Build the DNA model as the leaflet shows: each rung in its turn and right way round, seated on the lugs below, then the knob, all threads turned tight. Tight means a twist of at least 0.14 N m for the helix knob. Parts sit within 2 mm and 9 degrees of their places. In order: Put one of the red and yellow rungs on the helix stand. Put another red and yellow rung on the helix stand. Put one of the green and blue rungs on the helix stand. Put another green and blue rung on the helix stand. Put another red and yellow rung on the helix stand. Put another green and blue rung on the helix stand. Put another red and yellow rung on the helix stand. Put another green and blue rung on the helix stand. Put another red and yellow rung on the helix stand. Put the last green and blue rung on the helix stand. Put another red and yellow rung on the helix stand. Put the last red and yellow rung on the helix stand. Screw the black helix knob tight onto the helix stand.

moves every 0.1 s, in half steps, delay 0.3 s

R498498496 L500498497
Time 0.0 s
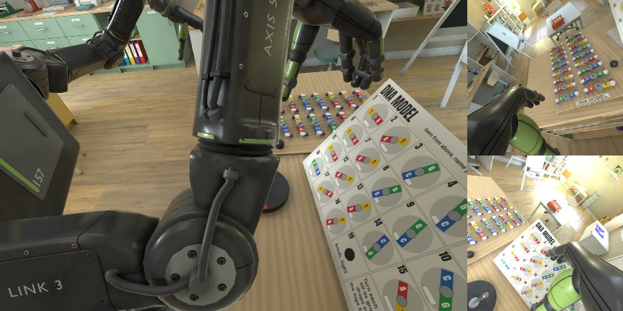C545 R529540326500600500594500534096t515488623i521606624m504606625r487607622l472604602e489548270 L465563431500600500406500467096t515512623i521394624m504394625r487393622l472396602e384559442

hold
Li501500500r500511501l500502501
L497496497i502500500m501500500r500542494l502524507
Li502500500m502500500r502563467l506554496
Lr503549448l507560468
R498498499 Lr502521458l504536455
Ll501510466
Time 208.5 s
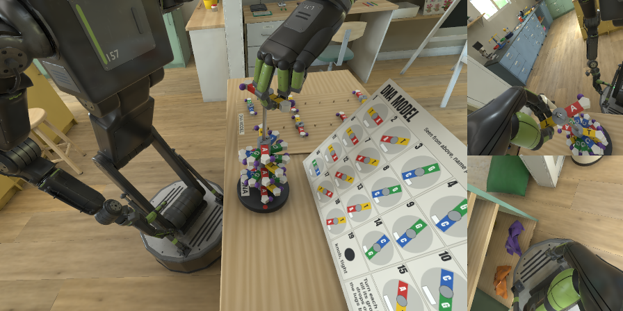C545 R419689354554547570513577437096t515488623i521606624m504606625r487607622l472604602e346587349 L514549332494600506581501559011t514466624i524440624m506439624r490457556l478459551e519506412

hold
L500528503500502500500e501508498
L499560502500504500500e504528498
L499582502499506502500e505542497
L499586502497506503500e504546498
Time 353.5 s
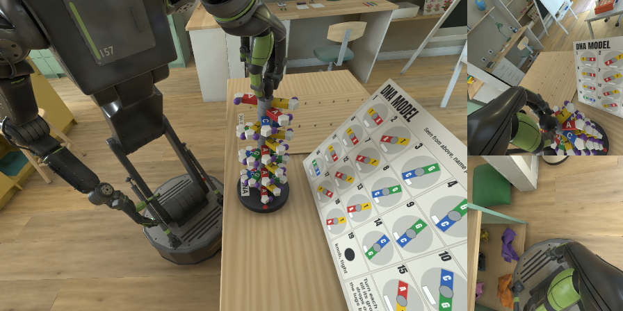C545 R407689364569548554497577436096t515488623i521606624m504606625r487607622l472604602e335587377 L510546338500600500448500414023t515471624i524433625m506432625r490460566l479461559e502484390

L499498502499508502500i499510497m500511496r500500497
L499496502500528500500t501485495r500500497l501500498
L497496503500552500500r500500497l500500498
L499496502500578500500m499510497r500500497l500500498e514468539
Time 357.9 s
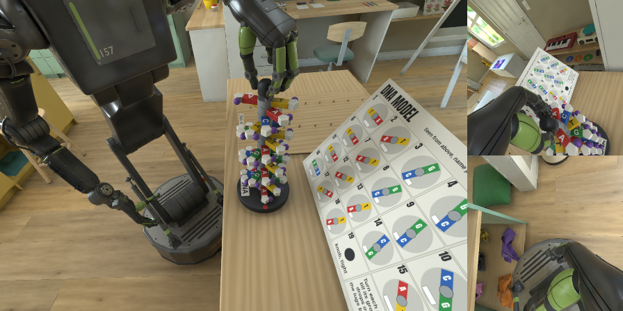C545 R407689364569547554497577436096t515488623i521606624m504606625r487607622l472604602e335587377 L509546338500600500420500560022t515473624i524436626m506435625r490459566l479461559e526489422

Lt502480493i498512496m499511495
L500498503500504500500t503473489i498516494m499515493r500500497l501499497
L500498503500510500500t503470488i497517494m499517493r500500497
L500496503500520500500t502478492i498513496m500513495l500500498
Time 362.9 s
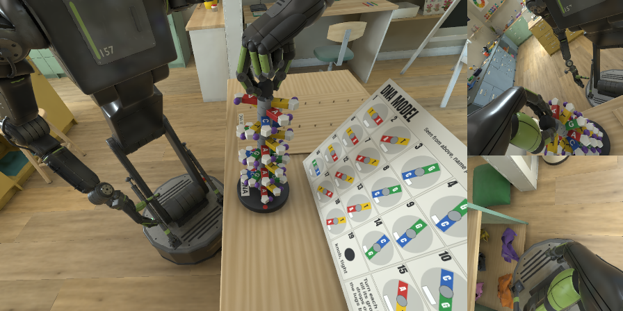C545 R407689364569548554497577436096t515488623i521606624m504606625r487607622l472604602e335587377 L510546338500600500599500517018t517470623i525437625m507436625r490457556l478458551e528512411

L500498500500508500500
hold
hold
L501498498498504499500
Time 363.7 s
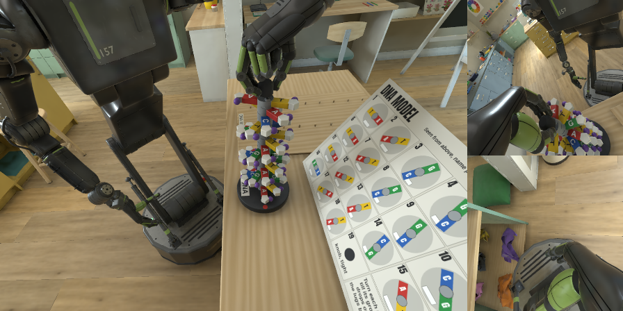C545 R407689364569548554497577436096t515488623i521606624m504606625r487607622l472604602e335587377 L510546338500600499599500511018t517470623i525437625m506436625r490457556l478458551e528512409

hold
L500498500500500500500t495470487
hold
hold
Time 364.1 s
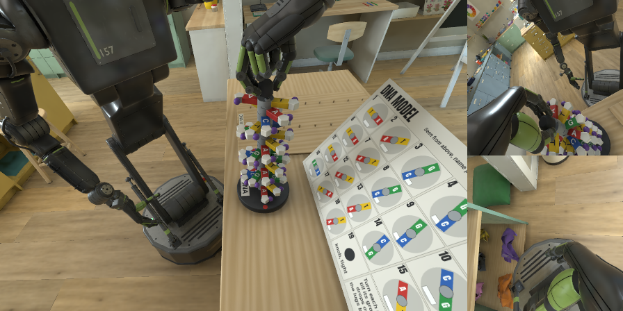C545 R407689364569548554497577436096t515488623i521606624m504606625r487607622l472604602e335587377 L510546338500600500600500507018t517470623i525437625m506436625r490457556l478458551e527512408

hold
Lt496475490i497514495m500513494
Lt497489497i499506499m500506498
Lt500501500i500499500m500499500
Lt500503500i500498500m500497500
Lt500504500i500496500m500496500
Lt499503500
hold
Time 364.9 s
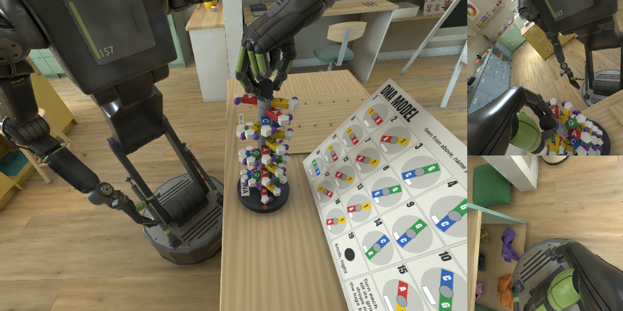C545 R407689364569548554497577436096t515488623i521606624m504606625r487607622l472604602e335587377 L510546338500600500600500508021t518471624i525435626m506435625r490457556l478458551e527512408

Lt499501500i500499500r500501504l500501503
Lt498501500i499499500r500501503
Lr500502506l501502506
Lr500501504l500501503
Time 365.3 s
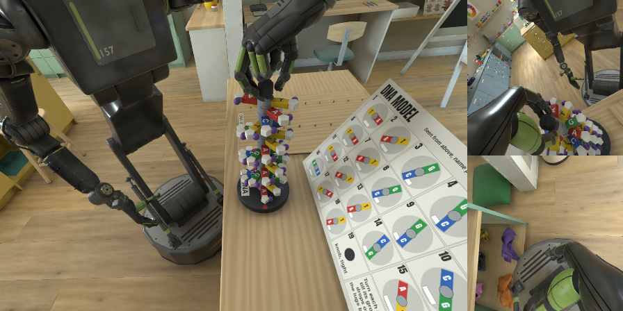C545 R407689364569548554497577436096t515488623i521606624m504606625r487607622l472604602e335587377 L510546338500600500600500507028t517475624i525432626m506431625r490457556l478458551e527512408

Ll500500503
Lr500500502l500500502
Lr500500502
Lr500500502
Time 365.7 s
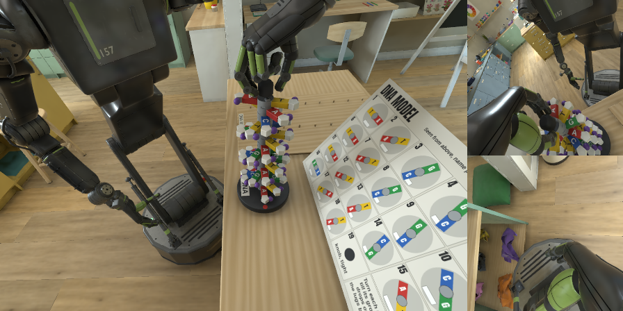C545 R407689364569548554497577436096t515488623i521606624m504606625r487607622l472604602e335587377 L510546338500600500600500507029t516475624i524431626m506431625r490459562l478460557e527512408

Lr500500502l501500501
L499498504500502500500
hold
Lr500500501l500501501
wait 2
L499480502t499504501i500496500m500496500
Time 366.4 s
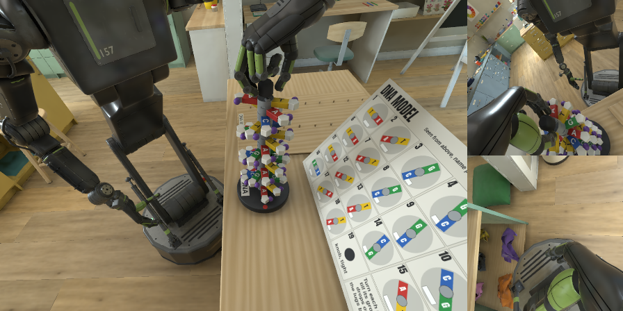C545 R407689364569548554497577436096t515488623i521606624m504606625r487607622l472604602e335587377 L510546338500600500600500506029t516475624i524431626m506431625r490460566l478461559e527512408

L497460503
L492450515
L486450528t500501500
L475448550
L463448566e518476561
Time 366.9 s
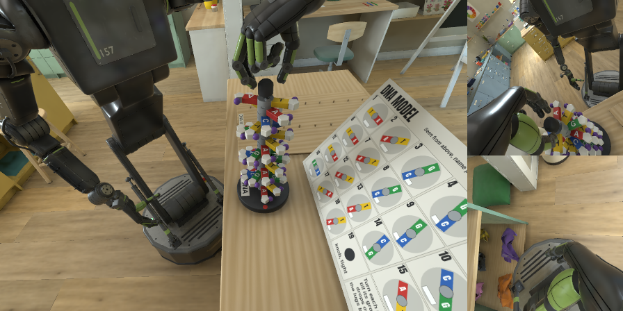C545 R407689364569548554497577436096t515488623i521606624m504606625r487607622l472604602e335587377 L510541339500600500600500507036t515479625i524428626m506428625r490460566l478461560e526510408

L461452575
L462454571
L470464556
L478474537
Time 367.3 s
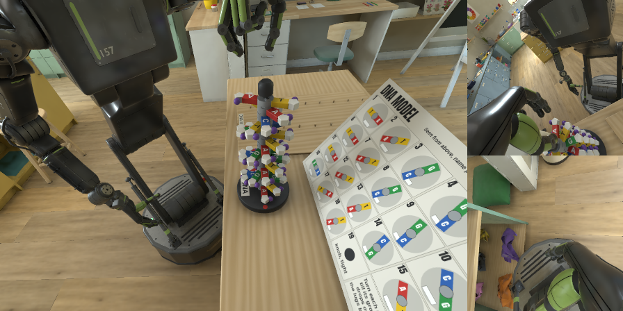C545 R407689364569548554497577436096t515488623i521606624m504606625r487607622l472604602e335587377 L504529352500600499600500507037t515479625i524427626m506427625r490460566l478461560e530505419

L489486519
hold
hold
hold
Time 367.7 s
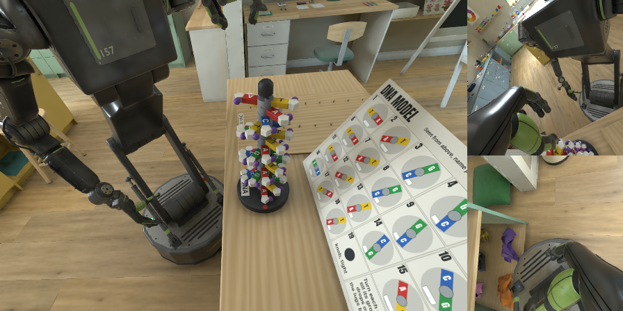C545 R407689364569548554497577436096t515488623i521606624m504606625r487607622l472604602e335587377 L499524360500600499600500507037t515479625i524427626m506427625r490460566l478461560e532503425

hold
hold
L500498500
hold
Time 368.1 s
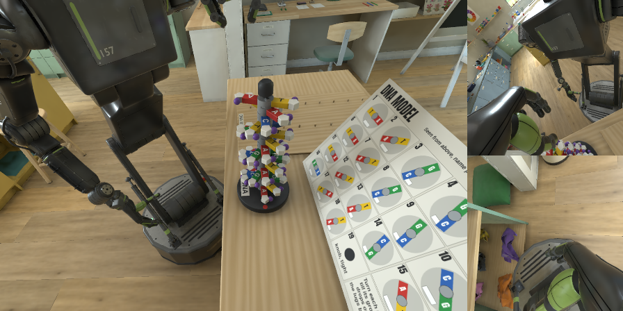C545 R407689364569548554497577436096t515488623i521606624m504606625r487607622l472604602e335587377 L499524361500600500600500507037t515479625i524427626m506427625r490460566l478461560e532503426

hold
hold
hold
hold
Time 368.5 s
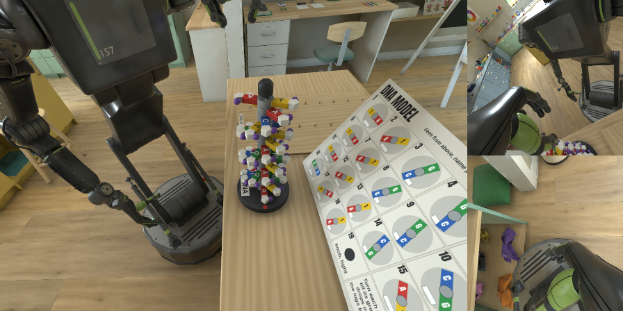C545 R407689364569548554497577436096t515488623i521606624m504606625r487607622l472604602e335587377 L499523360500600500600500507037t515479625i524427626m506427625r490460566l478461560e532503426

hold
hold
hold
hold
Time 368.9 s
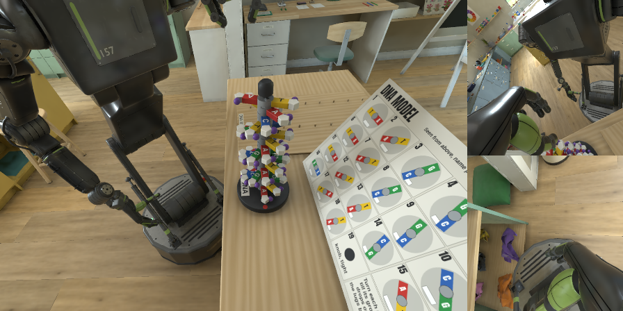C545 R407689364569548554497577436096t515488623i521606624m504606625r487607622l472604602e335587377 L499523360500600500600500507037t515479625i524427626m506427625r490460566l478461560e532503426

done
